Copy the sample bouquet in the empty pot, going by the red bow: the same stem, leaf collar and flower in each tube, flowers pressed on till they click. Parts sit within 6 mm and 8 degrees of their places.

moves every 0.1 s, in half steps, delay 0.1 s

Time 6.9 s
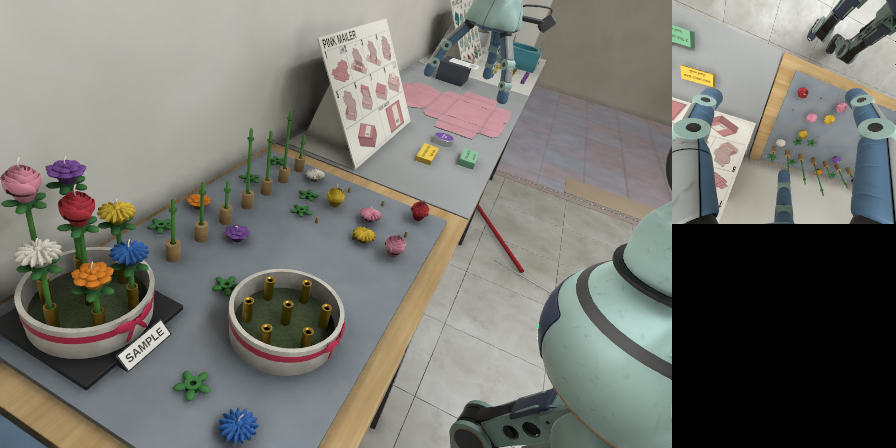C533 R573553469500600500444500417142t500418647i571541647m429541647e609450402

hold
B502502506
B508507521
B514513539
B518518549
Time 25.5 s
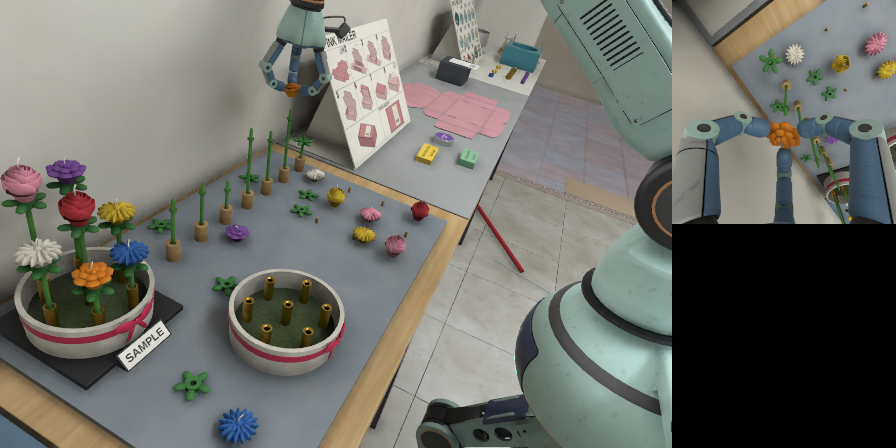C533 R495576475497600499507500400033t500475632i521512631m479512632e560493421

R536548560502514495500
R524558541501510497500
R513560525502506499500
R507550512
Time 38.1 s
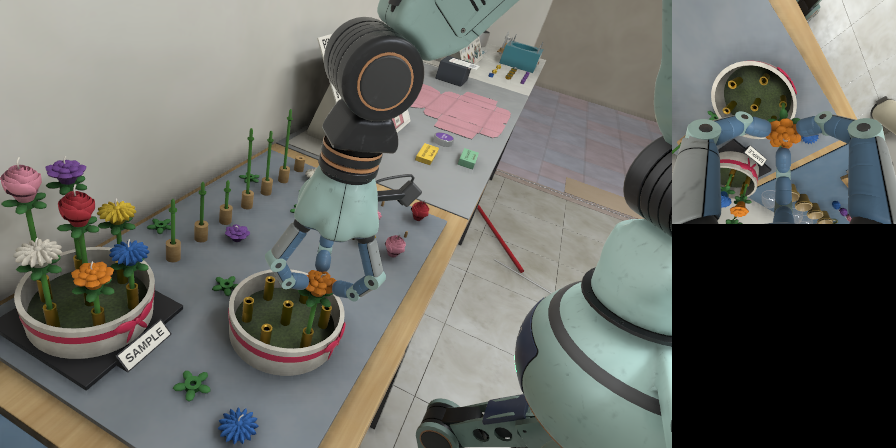C533 R514590355499600498498498400032t500476632i522511633m479511633e574467373

R502512499
R499512498
R499510498
R502510499
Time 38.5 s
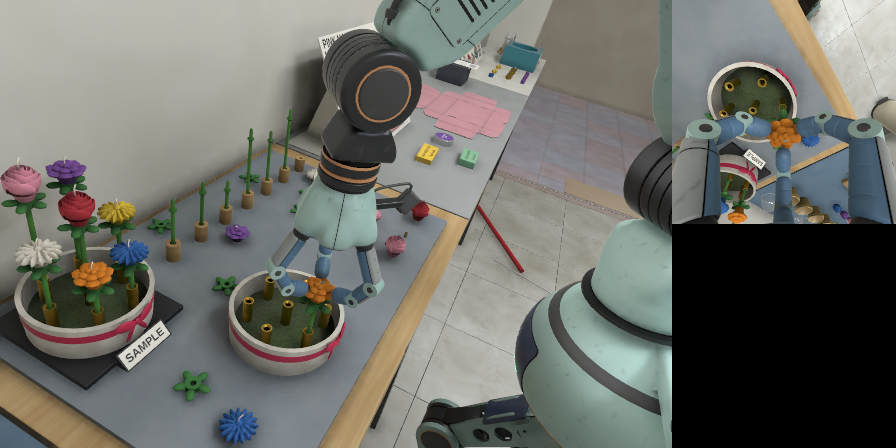C533 R514593355499600499498498400032t500476632i522511633m479511633e572468373

R502512499
R500512500
R500510500
R500510500t500504497i491496494m508496495
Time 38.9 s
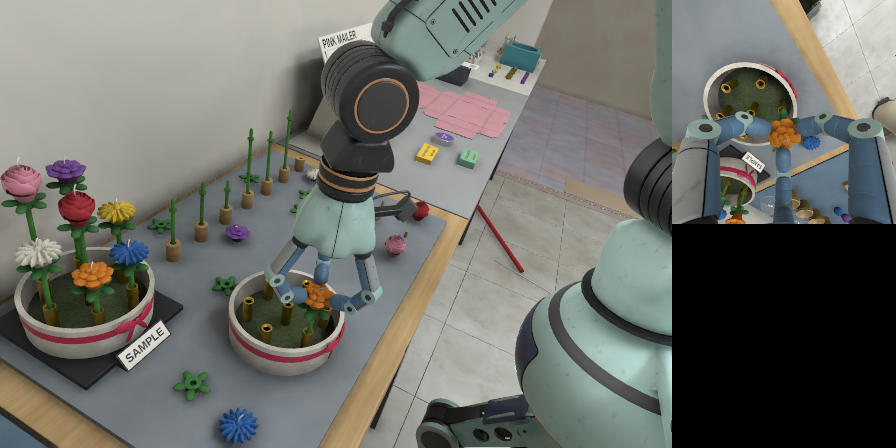C533 R514595355498600499498499400032t500476632i522511633m479511633e571469373

R500510500t500503499i495498497m505497498
Rt500501500i499500500m501500500
Rt500498500i502501500m498501500
Rt500496500i504502500m496502500
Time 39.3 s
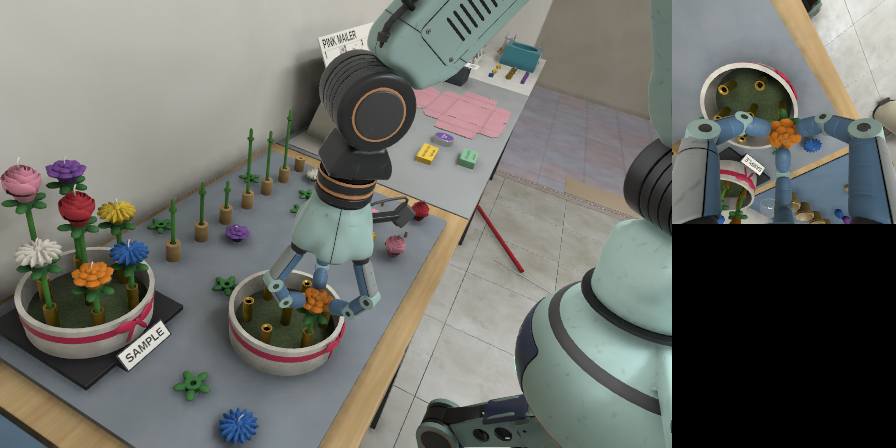C533 R514597355498600499498498400033t500476632i522511633m478511633e570469373

Rt500491501i508505501m492505501
Rm492506501
Rt500495501i504503501m496504501
hold
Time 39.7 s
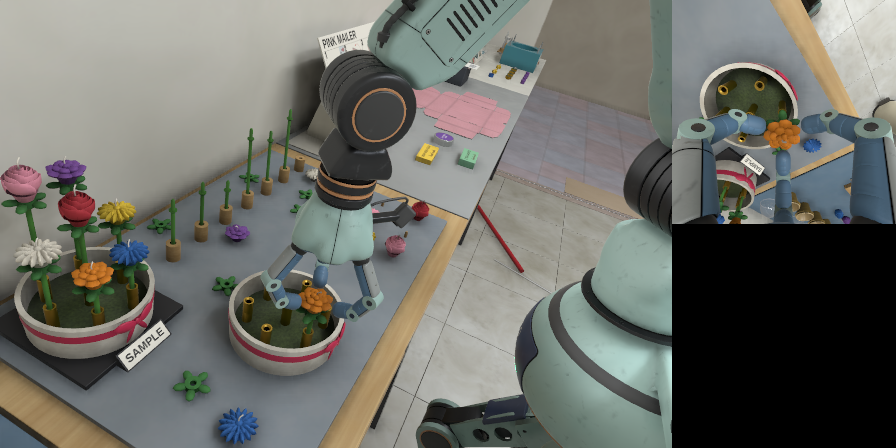C533 R514597355499600498498498400049t500468633i528515633m471516634e570469373

Ri500501500
hold
hold
hold
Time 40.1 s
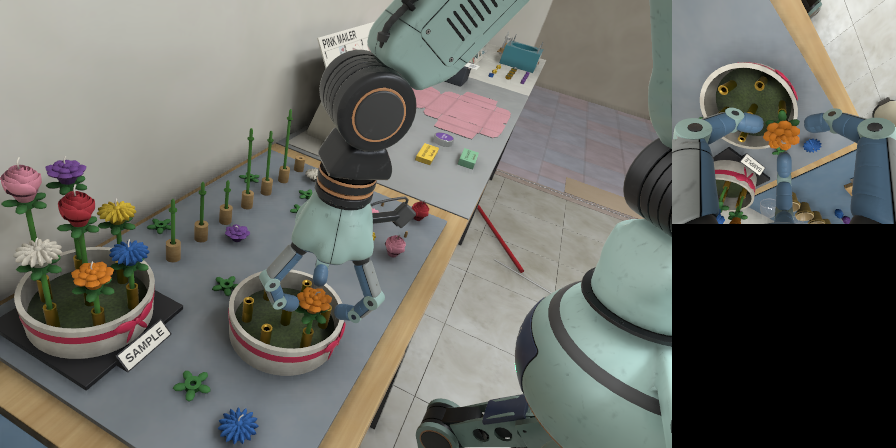C533 R514597355499600498498498400050t500467634i529516634m471517634e570469373

hold
R496482505
R490462510t500501500m501499500
R474456523t500503500i496498499m504497499
R455464540t500502499i499499499m502499499
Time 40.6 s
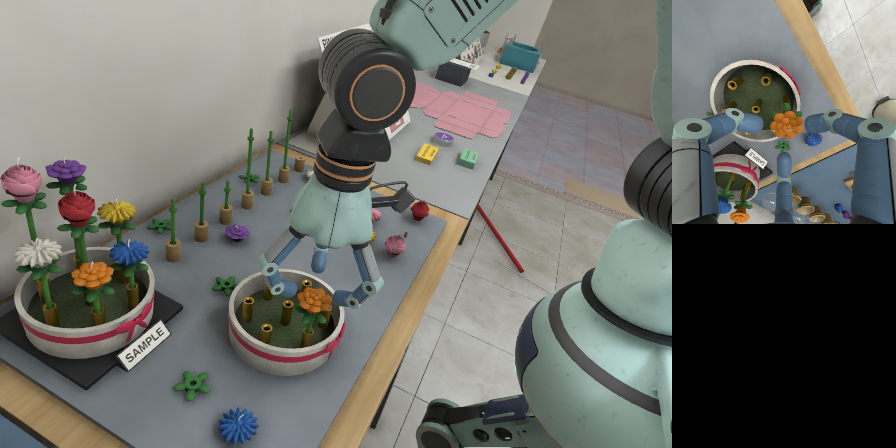C533 R511590358498600498498498400049t500468634i528516634m472516634e573467374

R437476556502500499500t500503499i496498498m504498498
R426488566503500501500t500499500i501500500m499500500
R421500569t500499500i501501500m499500500
R423508568503500501500
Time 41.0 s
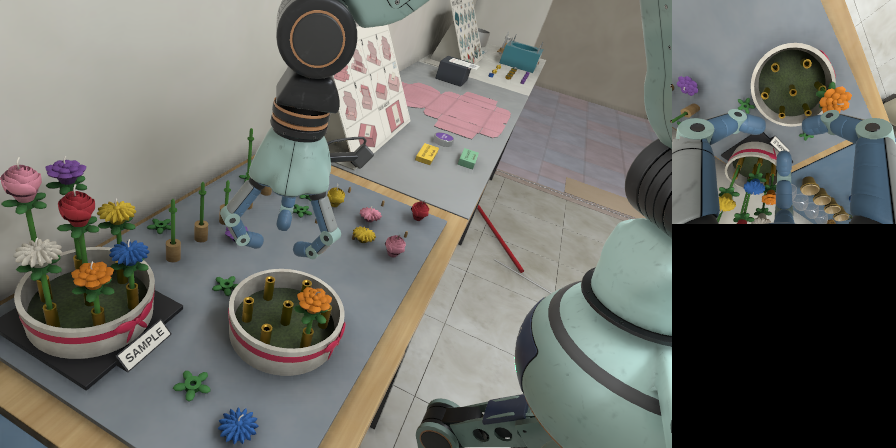C533 R496587371499600499498499400046t500469633i527515633m474515633e566472378

R422512571m499501500
R422514571503498501500
R422514571504498503500
R423514568
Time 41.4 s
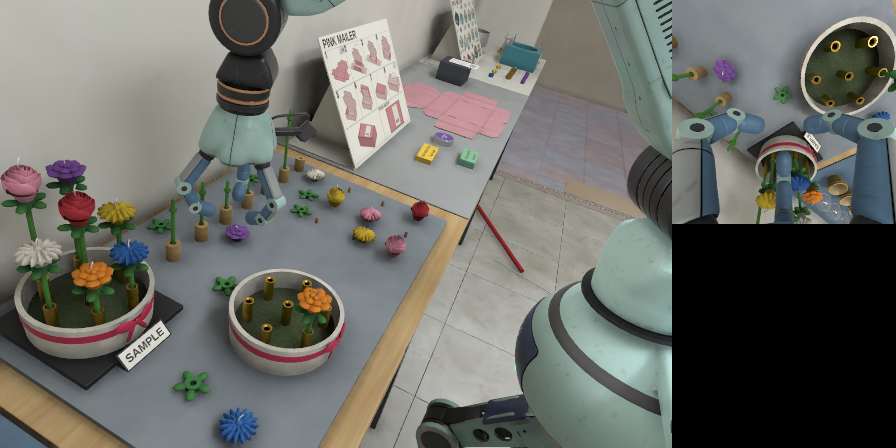C533 R479589387499600501498501400047t500468633i527516633m473516633e554482383

R425516567
R423520568504500503500
R425528567
R427538563
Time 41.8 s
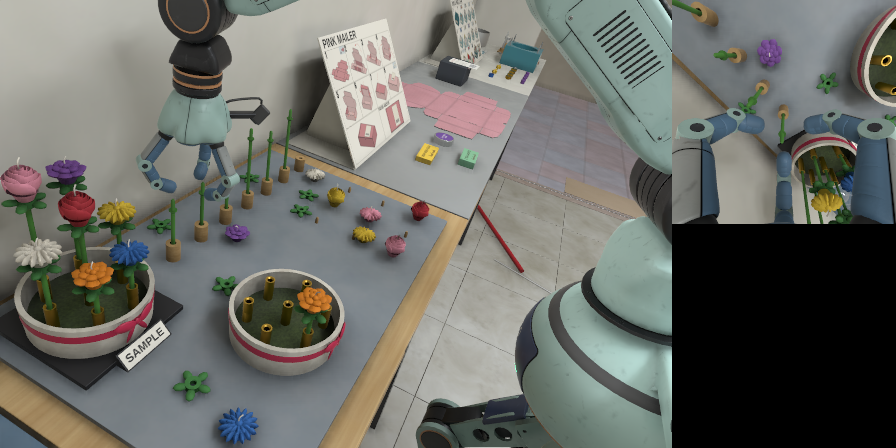C533 R462594402498600502499502400047t500468633i527516633m473516633e542498390

R439552555
R449562545503500501500
R464568530
R479566516
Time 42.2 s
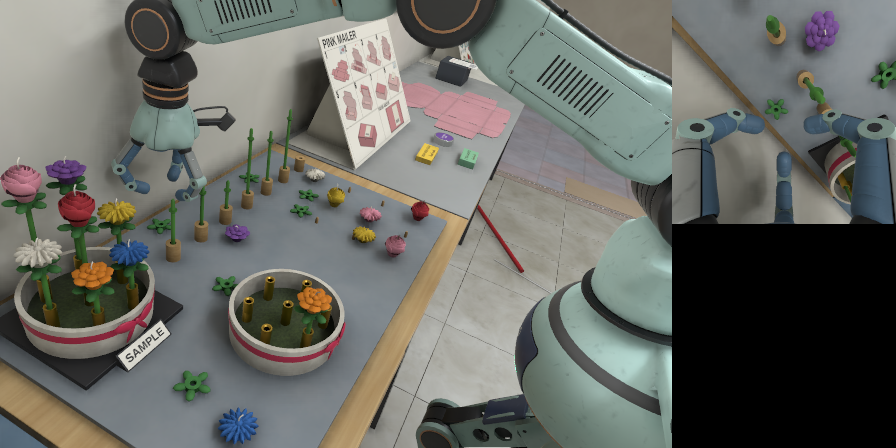C533 R450607412499600503499503400047t500468633i527516633m473516633e533519394

R490552507
R497534504
R498516501
R500506500501500502500
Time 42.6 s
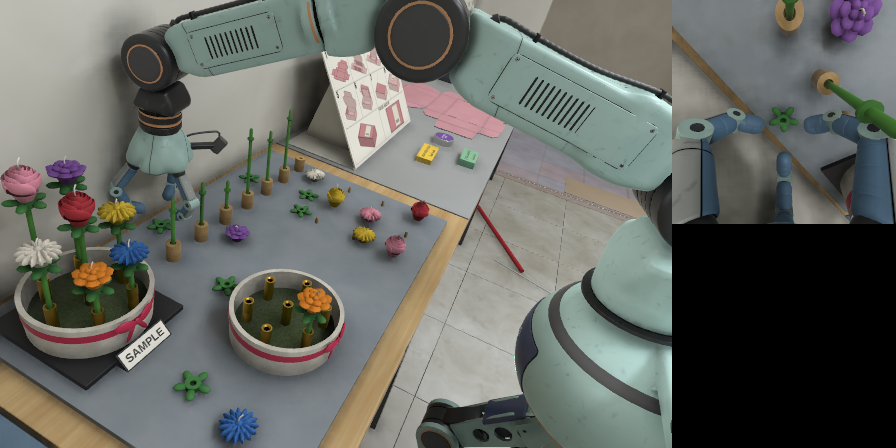C533 R449615413498600503499503400047t500468633i527516633m473516633e531525395

hold
hold
R499518498
R497536499
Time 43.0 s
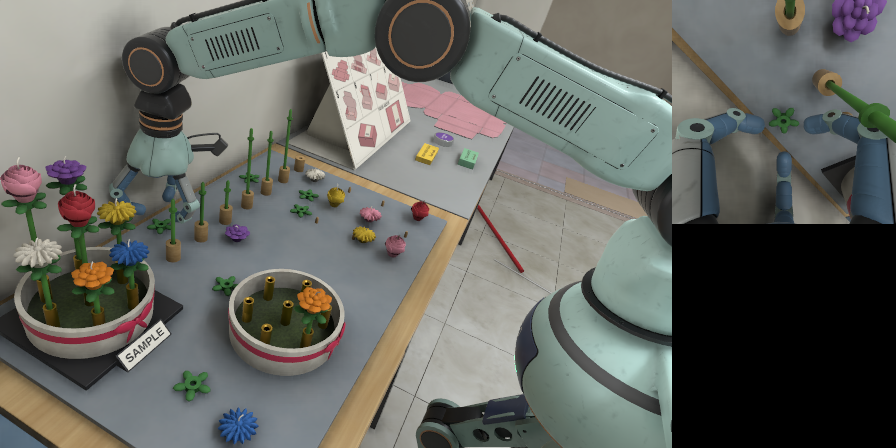C533 R449616413498600503499503400047t500468633i527516633m473516633e531525395

R498534501
R500522500
R502516499
R500514500t500504500i496497500m504498500
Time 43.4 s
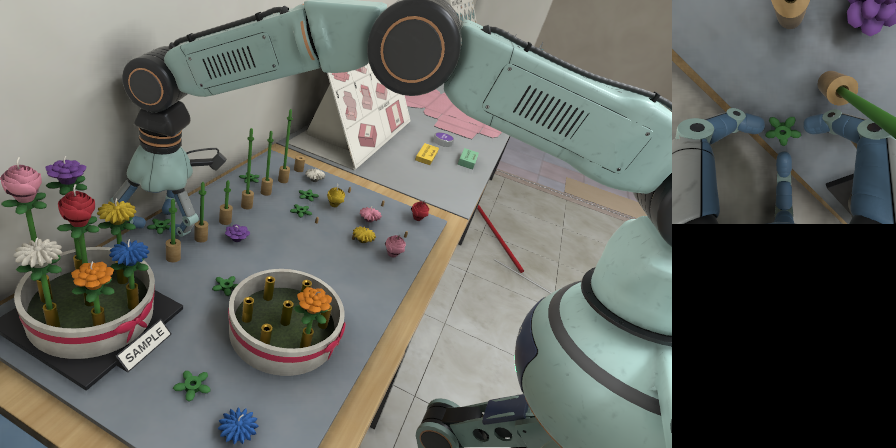C533 R449622413498600503499503400047t500468633i527516633m473516633e530529395

R498510501
R500506500i496497500m505497500
Rt500506500i495498500m505497500
R500502500t500506500i496498500m505497500
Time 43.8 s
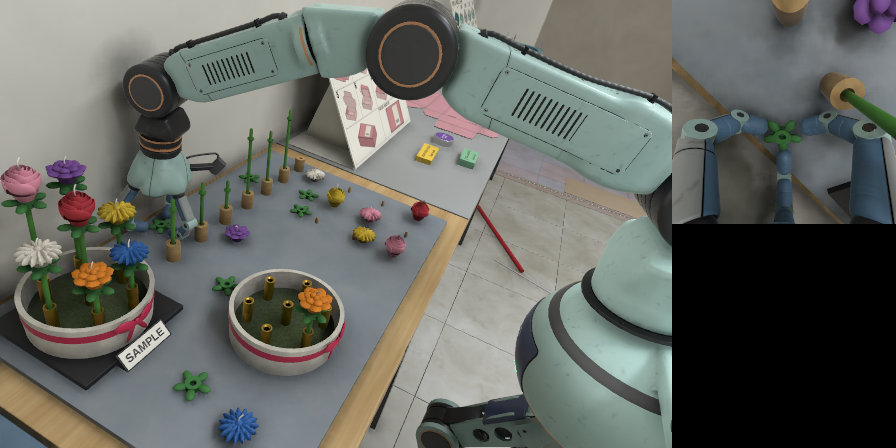C533 R449623413498600503499503400037t500473633i523513633m477513633e530530395

Ri496498500m505497500
Rt500503500i496498500m505497500
Rt500498500i496498500m502499500
Ri496498500m500500499
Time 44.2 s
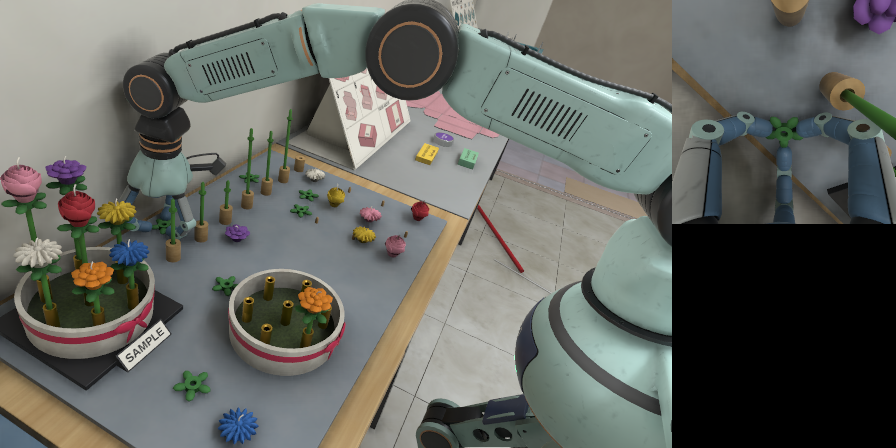C533 R449623413498600503499503400029t500477633i519511633m481511633e530530395

Rt500500499i499499500m502498499
Rt500504498i497498498m505497497
Rt500506497i494497496m508495496
Rt500504498i495497497m506497497
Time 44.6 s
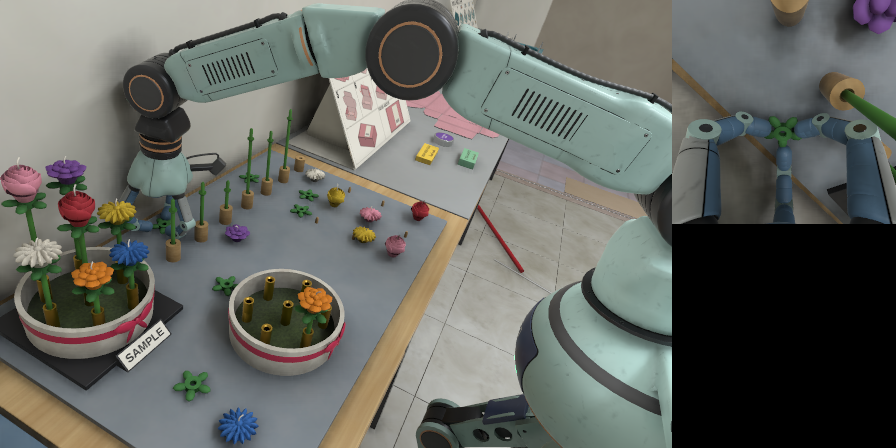C533 R449623413498600503499503400027t500477633i518510632m482511632e530530395

Rt500504498
Ri496498498
hold
hold
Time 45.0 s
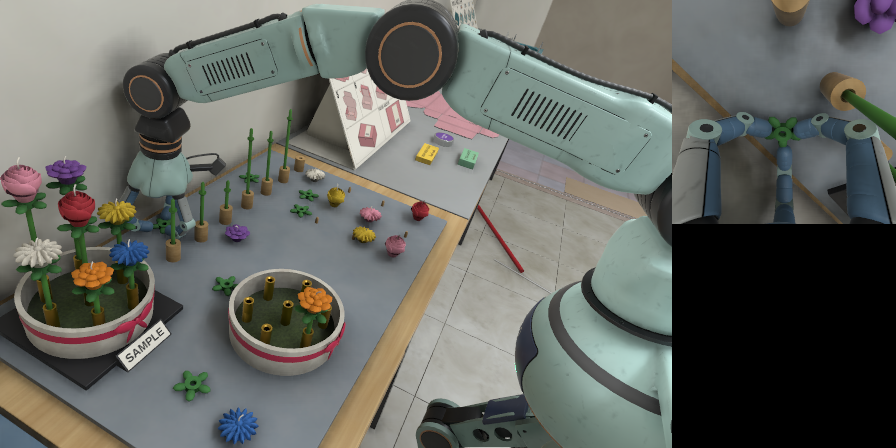C533 R449624413498600503499503400027t500477633i518510632m483511632e530530395

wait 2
R500496500
R500480500
R500458500
R500430500
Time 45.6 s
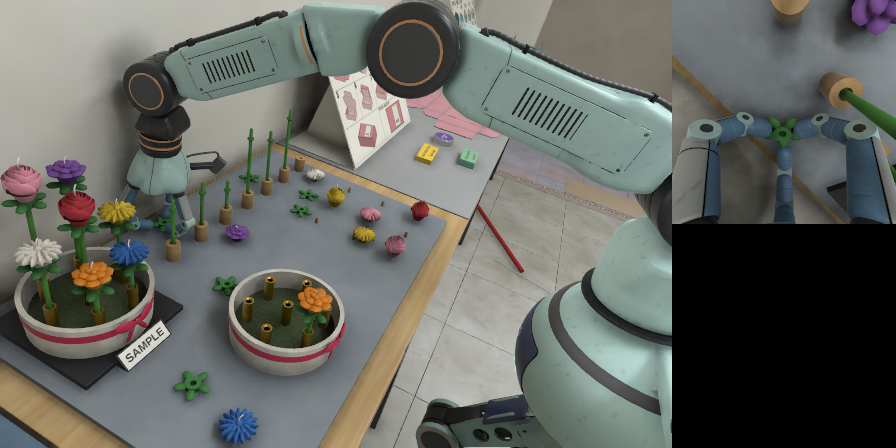C533 R449621413497600503499503400027t500477633i518510632m483511632e530527395

R500410500
R503406501
R509414504
R525428514499496498500
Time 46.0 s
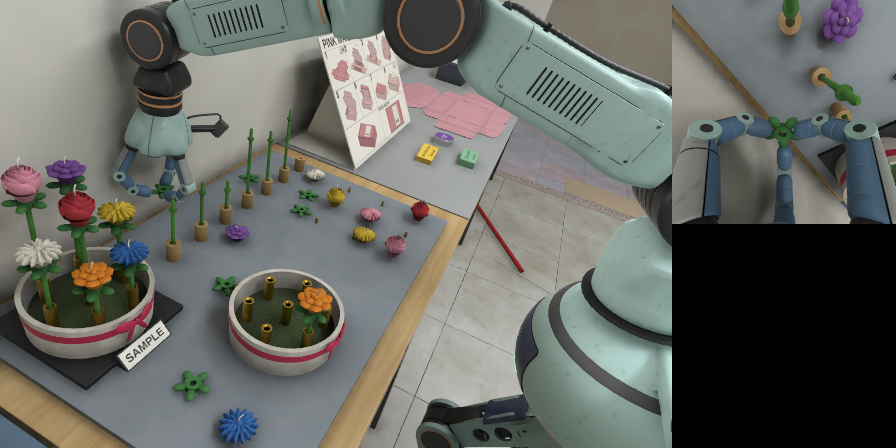C533 R449602413497600504499504400027t500477633i518510632m483511632e534516395

R544446524496494497500
R566462535496494497500
R579478542498492496500
R578492540498490496500i495499498m505496497
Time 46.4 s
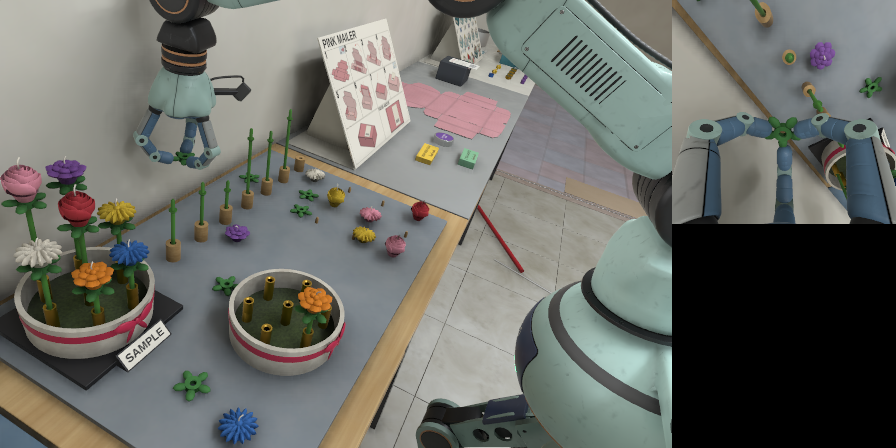C533 R461591420498600502503502400027t500477633i518510632m483511632e543500398

R564504532496492497500t500505497i495499497m506495496
R541514521
R520520512499498498500
R507514505m506495497
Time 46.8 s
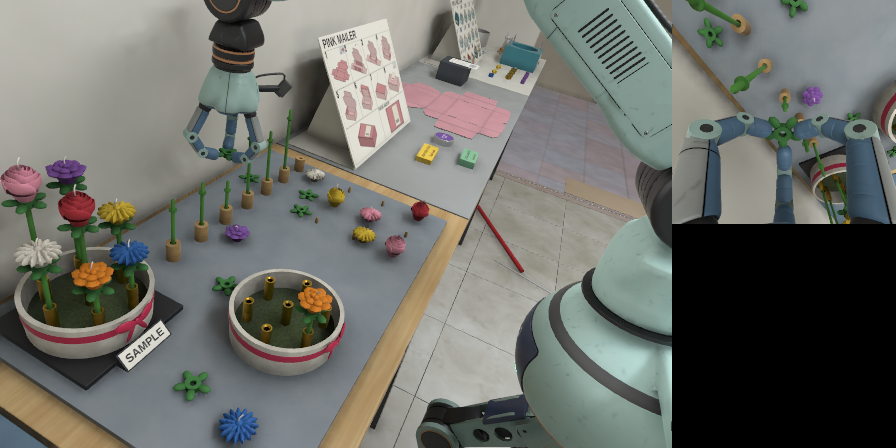C533 R473592426499600500508500400027t500477632i518510632m482511632e548494401

hold
R500500500
hold
R499502498
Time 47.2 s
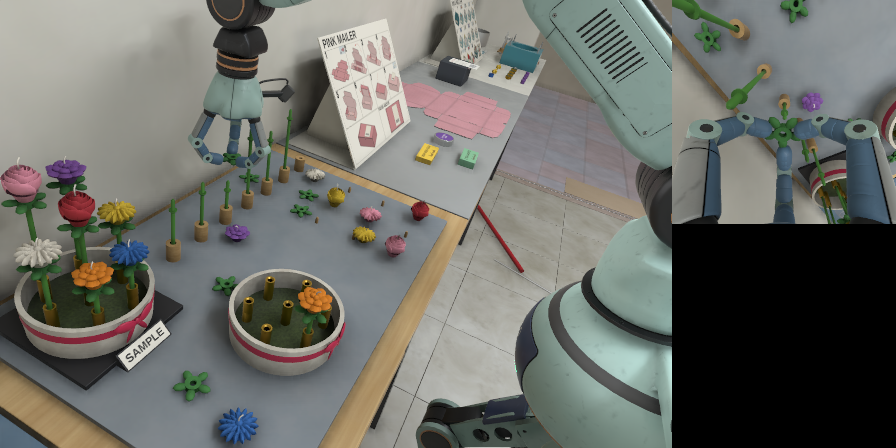C533 R473594426500600500508500400027t500477632i518510632m482511632e548494401

R497514495
R494528494
R494534494
R497532495
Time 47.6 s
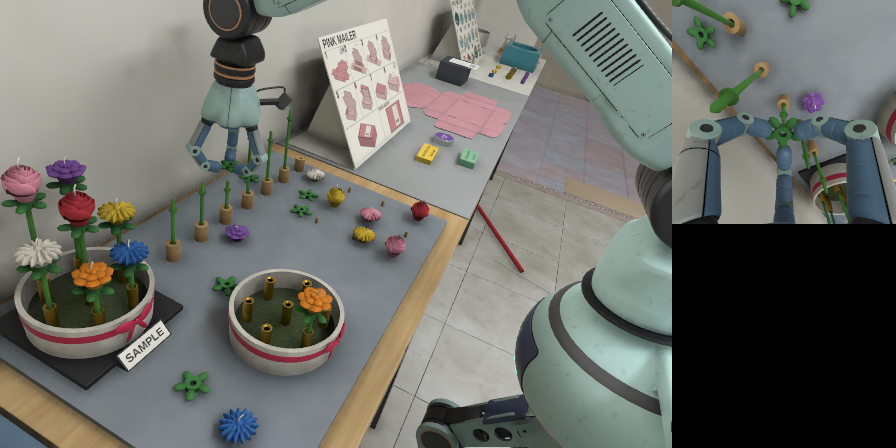C533 R472599425500600500508500400027t500477632i518510632m482511632e546497401

R499530498
R500530500
R500526500
R500522500t500504498i497499498m505496497
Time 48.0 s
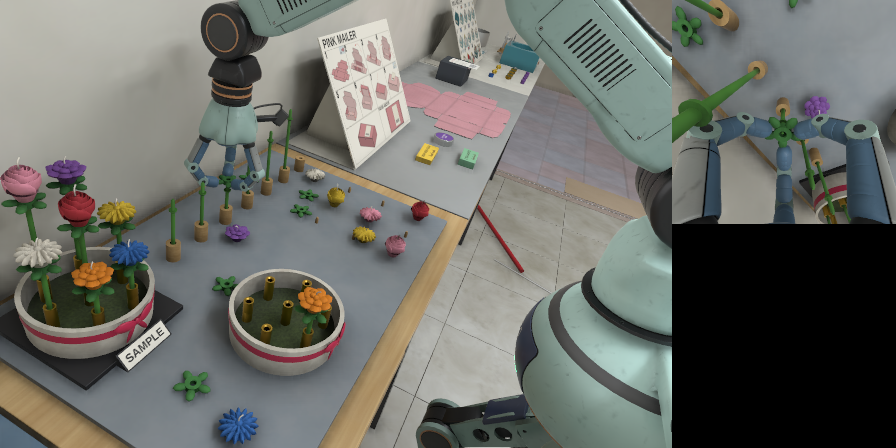C533 R472605425500600500508500400027t500477632i518510632m482511632e544500401

R500514500t500501499i499500499m502499499
Rt500499500i501501500m499500500
Rt500497500i503502500m497502500
Rt500495500i504503500m495502500
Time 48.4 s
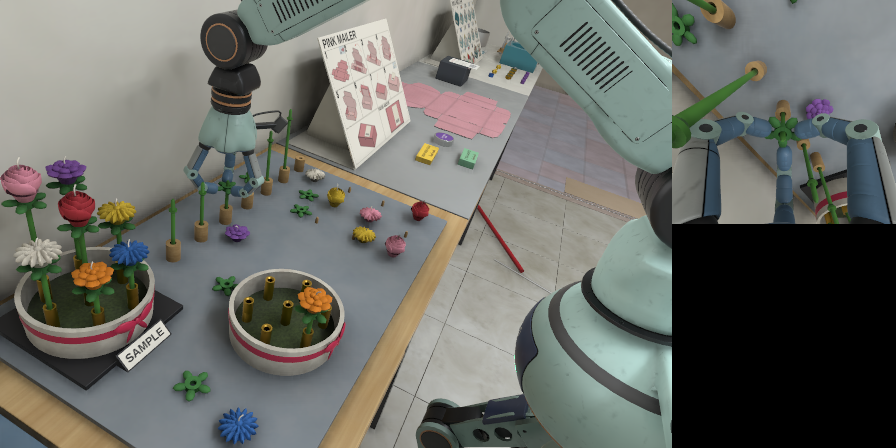C533 R472607425500600500508500400029t500476633i519511632m481511633e543501402

Rt500489502i510506502m489506501
Rt500492501m491505501
Rt500496501i506503502
hold
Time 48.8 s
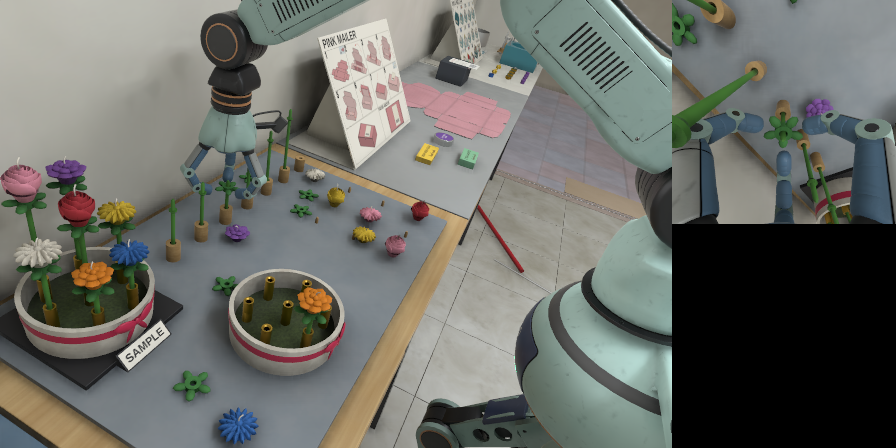C533 R472607425500600500508500400049t500467634i528516634m472516633e543501402

Ri501500500
hold
hold
R500480500
R501460497t500499501i501501502m499501502
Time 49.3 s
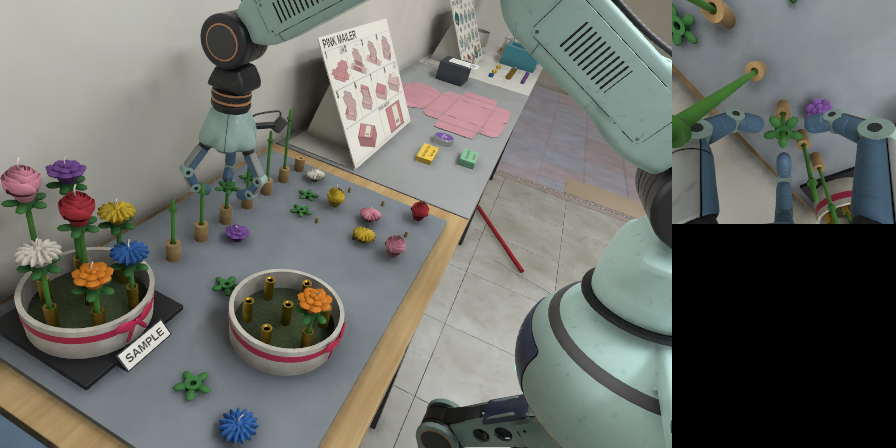C533 R472605425500600500508500400050t500467634i528516634m471517633e544500401

R501446493
R501442484500504500500
R502452465500508500500t500499501m500500501
R505466445500512500500
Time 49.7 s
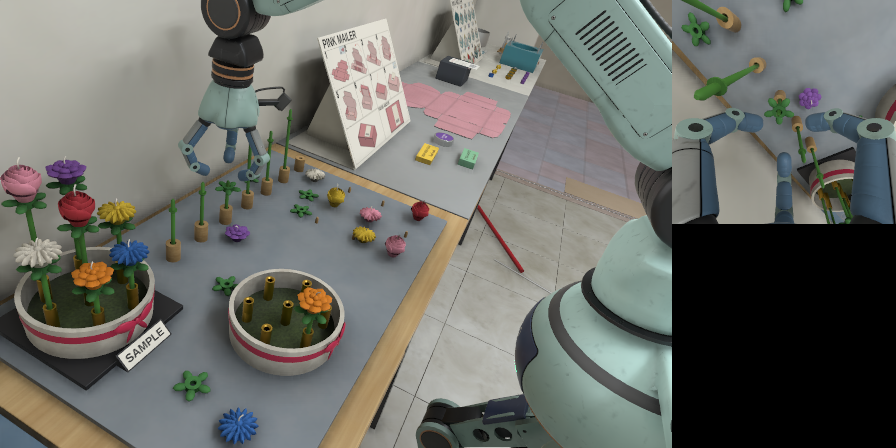C533 R473594420499600500505500400052t500466635i530517636m470518635e547493398

R509484423500518500500
R509498407499522498500
R513506400499524498500
R515508399500524500500
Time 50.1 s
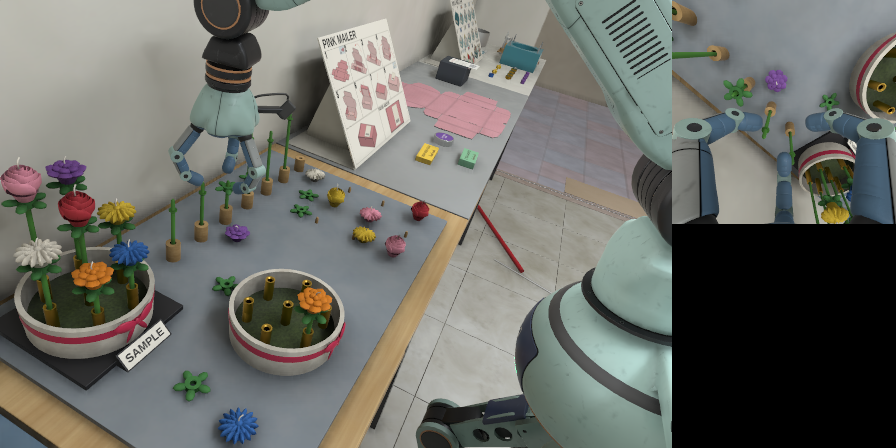C533 R475592401500600500489500401053t500466636i530517636m470518636e550488390

R517510400500524500500
R519510404499524498500
R523510402497524499500
R524510401498522501500
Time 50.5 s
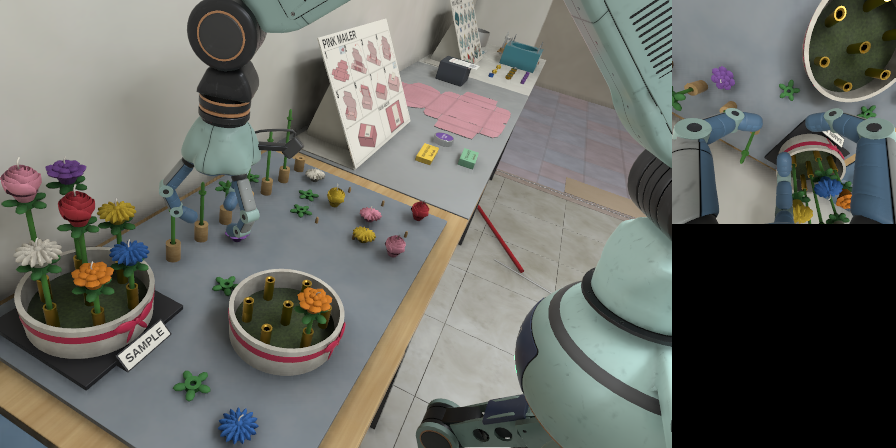C533 R479595379500600500471500404053t500466636i529517636m470518636e552484380

R527508402500522500500
R528510404499524498500
R530510403497524499500
R532510406497524499500
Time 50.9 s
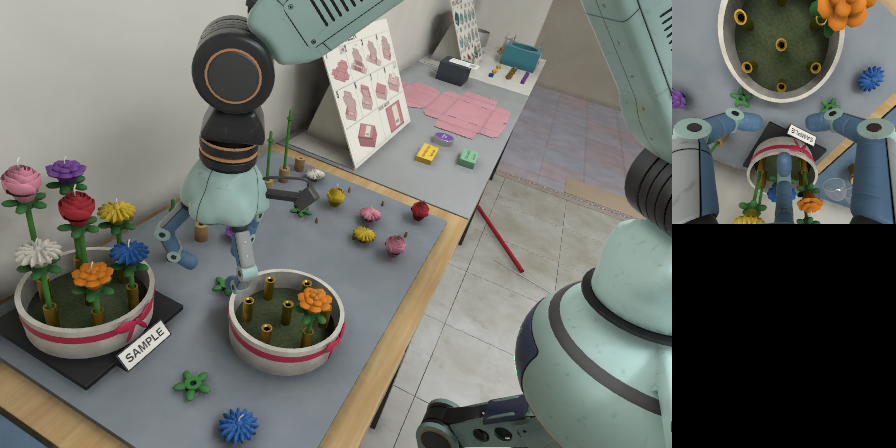C533 R486597358500600500455500411053t500466636i529517636m470518636e553482371

R534514407500524500500
R536520406500522500500
R537528412497522499500
R535536420497522499500
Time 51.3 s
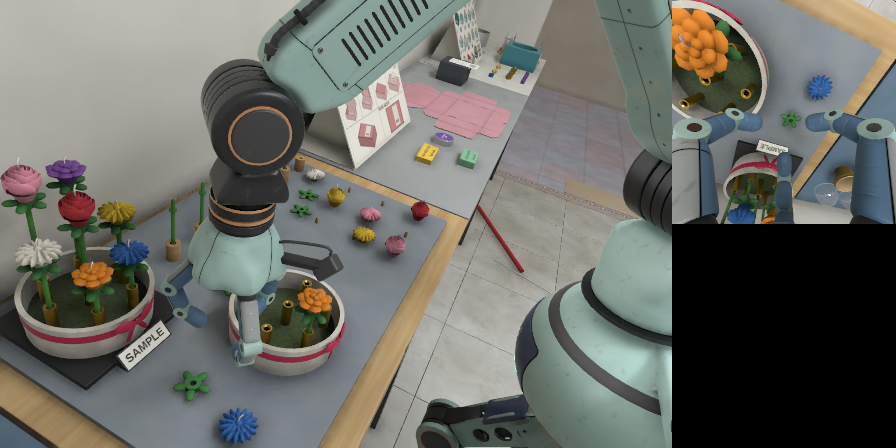C533 R494601337499600500440500420053t500466636i529517636m470518636e554482362

R529544439499516498500
R519548458500510500500
R509542479
R504530491498502501500
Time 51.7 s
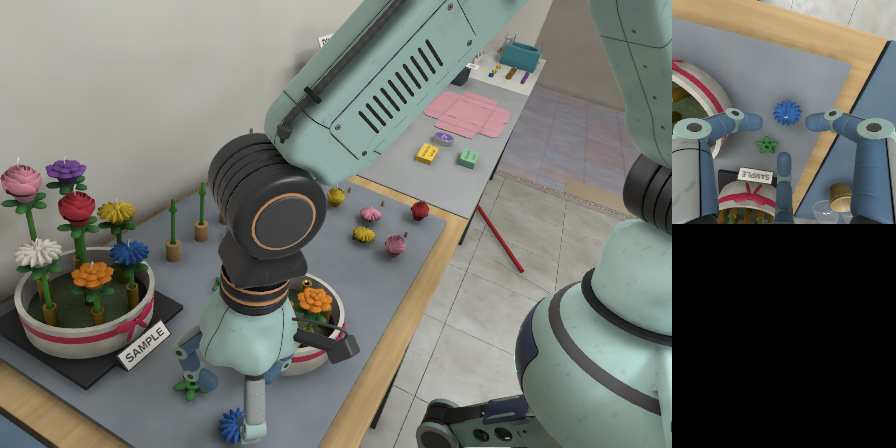C533 R498611327500600501433500426053t500466636i529517636m470518636e552486356

R502516499
hold
R500500500
hold
R500502500
R498518501
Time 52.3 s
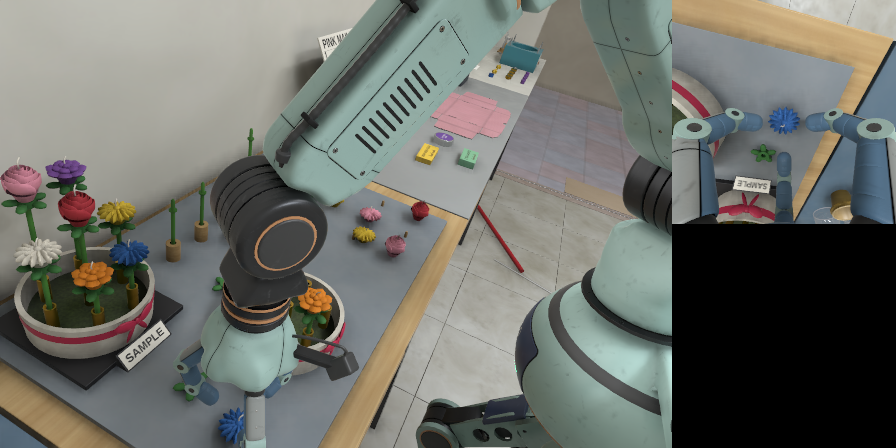C533 R498613327499600500432500426053t500466636i529517636m470518636e551487355

R497534499
R497534499
R499526498t500504498i496498497m504497497
R500514500500500500500t500505497
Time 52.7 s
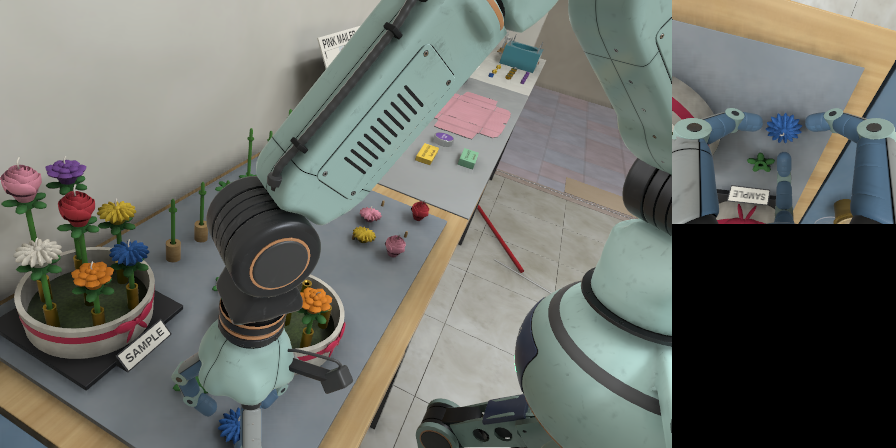C533 R498619327500600500432500426052t500466636i529517636m470517636e547492354

R500506500i496498497
Ri497498499m503498499
Ri496497500m505497500
Ri496497500
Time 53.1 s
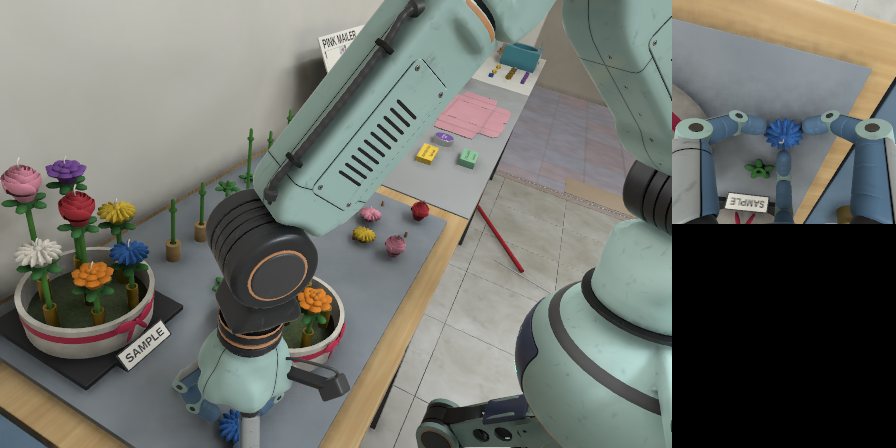C533 R498621327500600500432500426042t500471633i525515633m474514633e547492354

Rt500496501i496497500m505498500
Ri495497500m505497500
Rt500497501m505497500
Rt500506498i498499498m503499498
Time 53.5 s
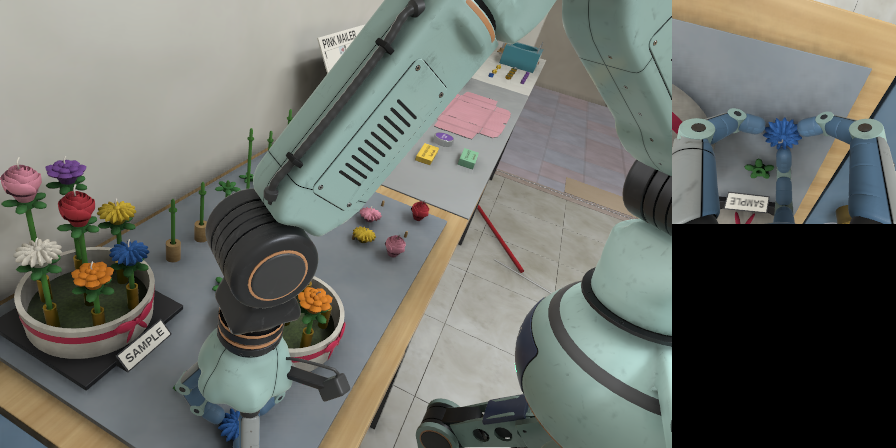C533 R498621327500600500432500426037t500468633i521512633m479512633e547492354

Rt500508498i496498497m504498497
Rt500507498
Rt500505499i494498497m505497497
hold
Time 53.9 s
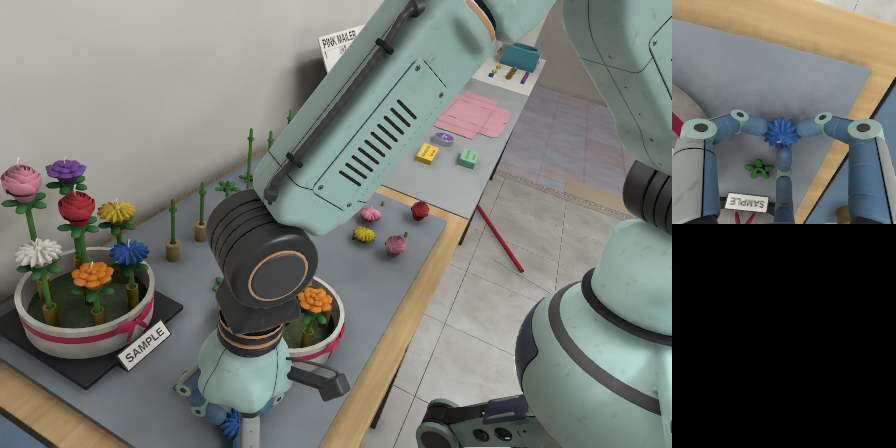C533 R498621327500600500432500426034t500472633i521512632m480512633e547492354

hold
hold
hold
hold
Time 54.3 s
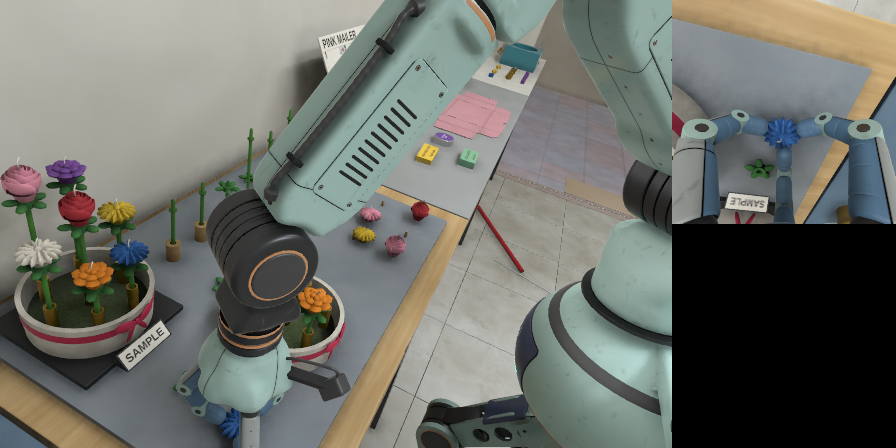C533 R498621327500600500432500426034t500472633i520512632m480512633e547492354

hold
R500494500
R498478501
R495462507
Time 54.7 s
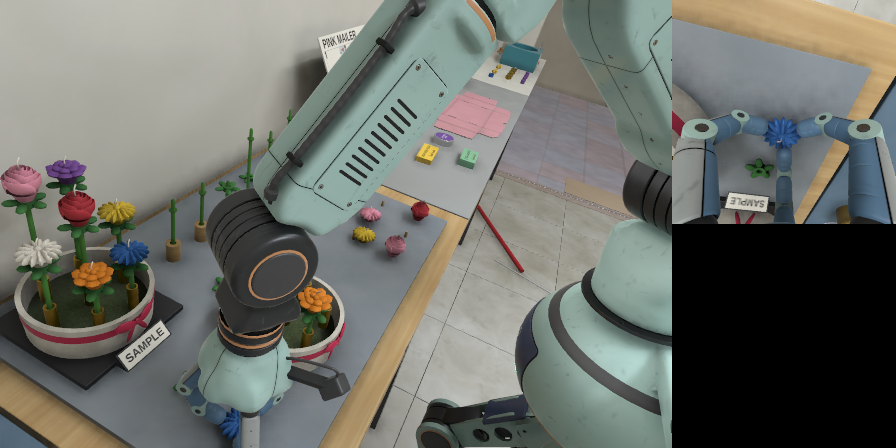C533 R498620327500600500432500426034t500472633i520512632m480512633e548491354

R483454520
R473454539500502500500
R466458563500504500500
R464462582
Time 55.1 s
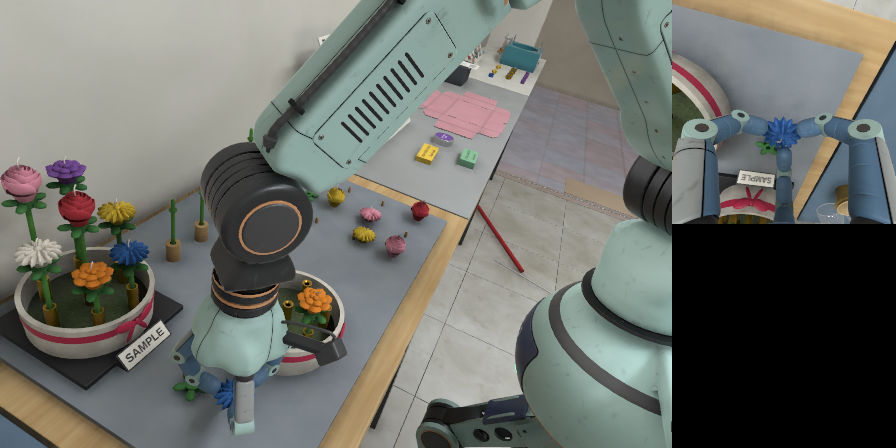C533 R494610333500600500432500427034t500472633i520512632m480512633e550486360

R465466591500502500500
R468472594500504500500t500504498m506498497
R474478595502504499500
R476480596502504499500
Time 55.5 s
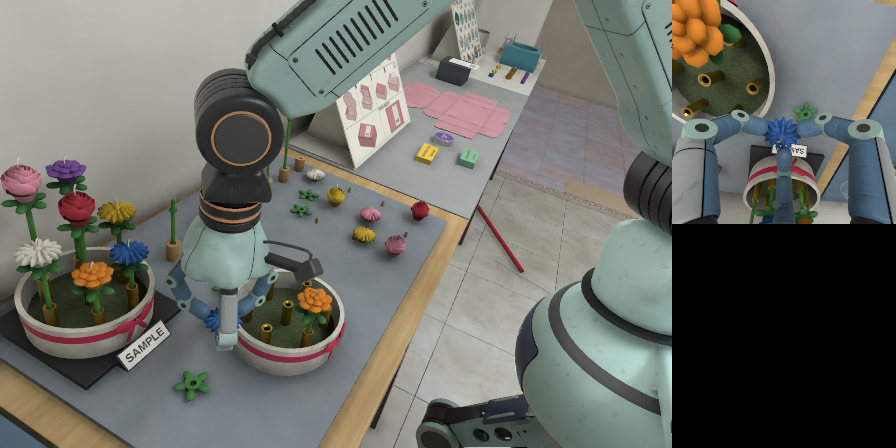C533 R486603353500600499430499429034t500472633i521512632m480512633e551485371

R477478598
R479478597501502502500
R481480596501504502500
R482478598
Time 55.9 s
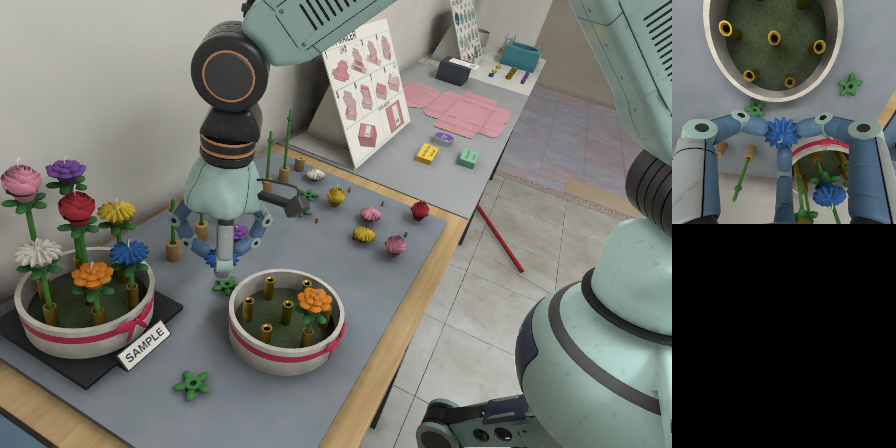C533 R481598375500600499428499430034t500472633i521512633m480512633e551484380

R483478600502504499500
R483480600
R485480599500504500500
R485482599i494498497
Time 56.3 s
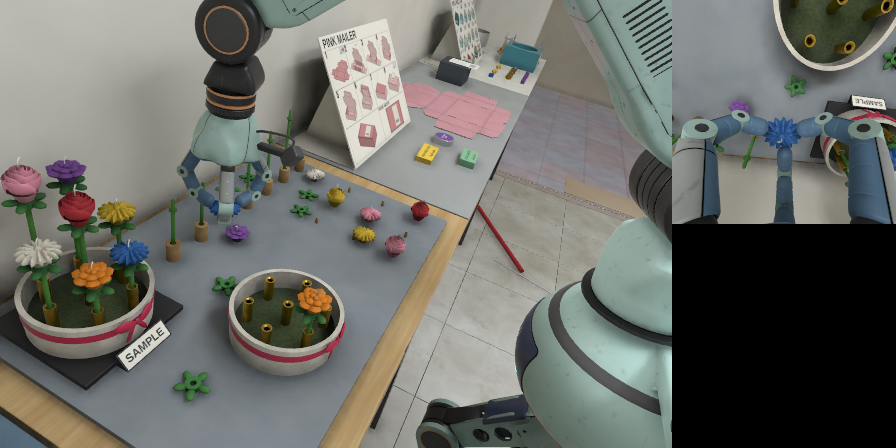C533 R477593397500600500427500432034t500472633i521512633m480512633e551486389

R486484598503502501500
R488488592503504501500
R489494581
R490502562
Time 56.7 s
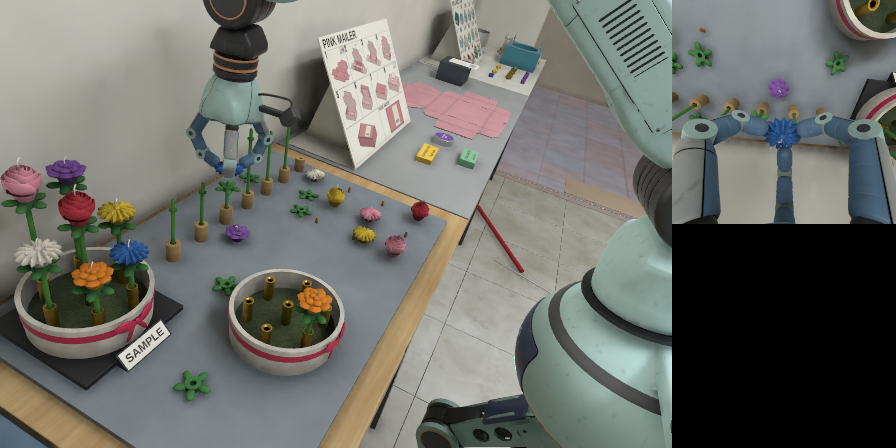C533 R475590418500600500425500434034t500473633i521512633m480512633e549491398

R495510541
R498512522500502500500
R499508507
hold
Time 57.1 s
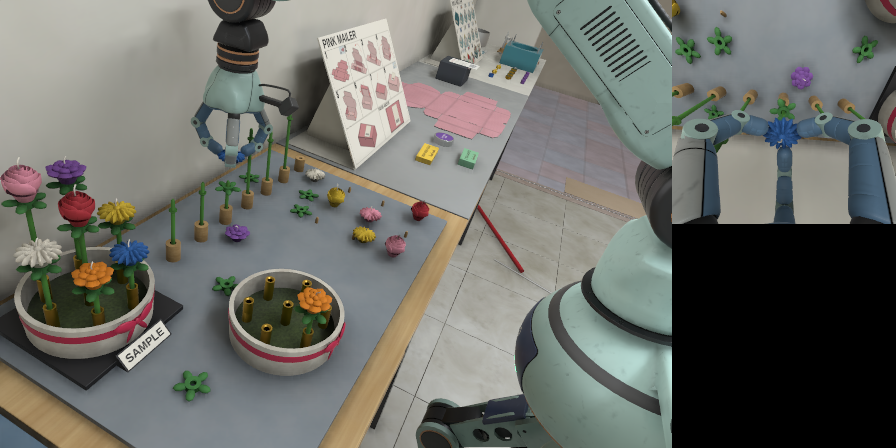C533 R473592426500600500424500435034t500473633i521512633m480512633e548494401

hold
R500524496
R499546494
R498542496
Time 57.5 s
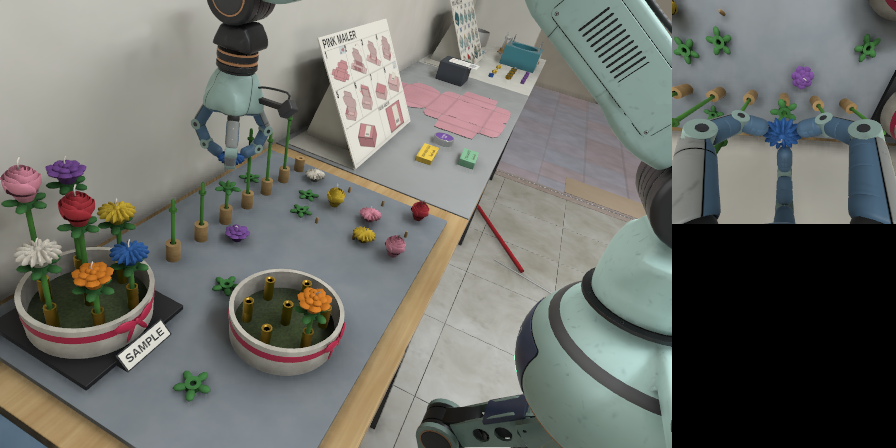C533 R473596425500600500424500435034t500473633i521512633m480512633e547496401

R500526500
R502520499
R500518500
R500518500
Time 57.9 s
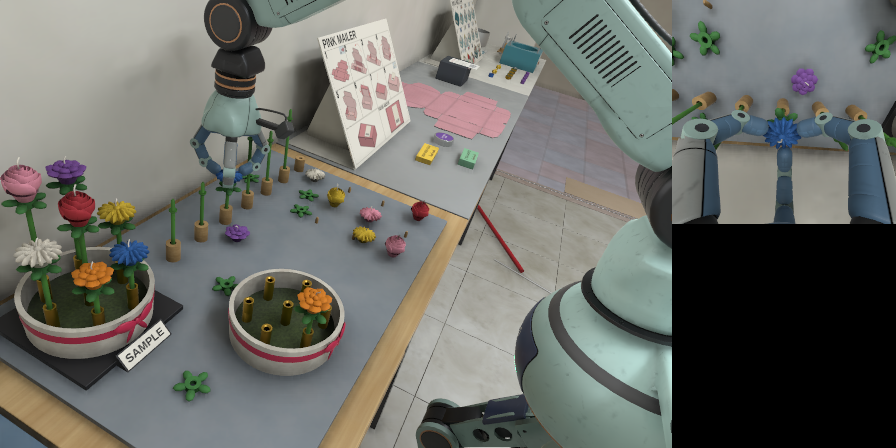C533 R473602425500600500424500435034t500473633i521512633m480512633e545498401

R502518499
R502518499502500499500
hold
hold
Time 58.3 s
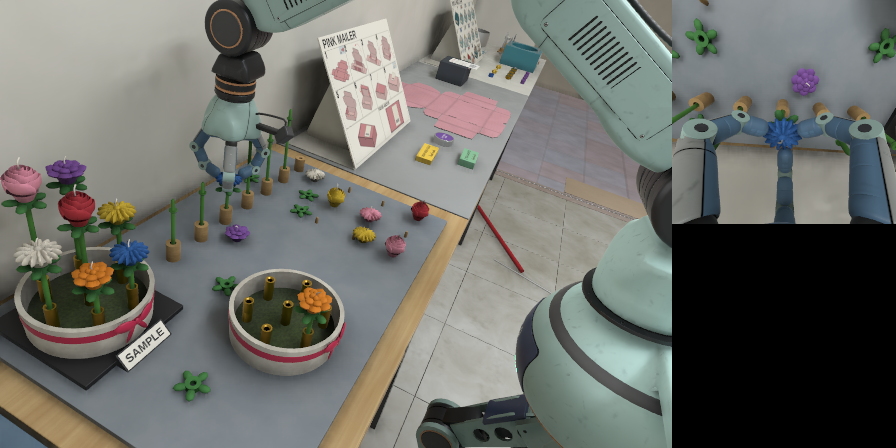C533 R473602425499600501424500435034t500473632i521513632m480513631e545498401

R500494500
R500474500
R500450500
R503438496
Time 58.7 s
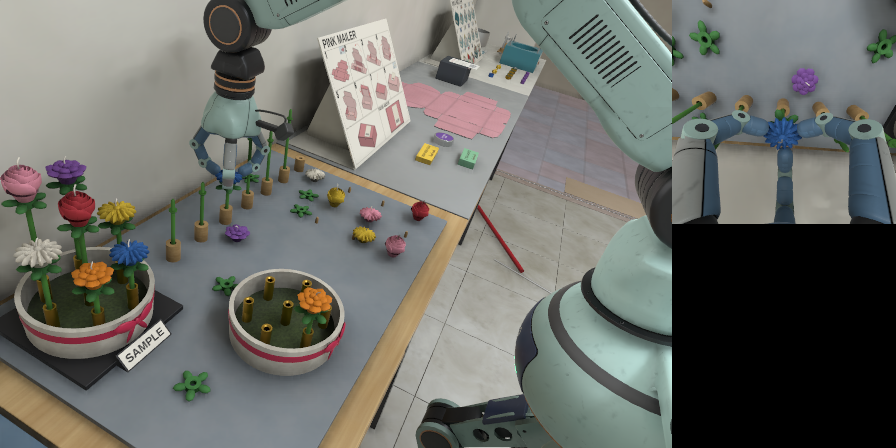C533 R473599425500600501424500435034t500473632i521513632m480513632e547495400

R512448484500498500500
R524460469500496500500
R542468446500494500500
R558474426499492498500
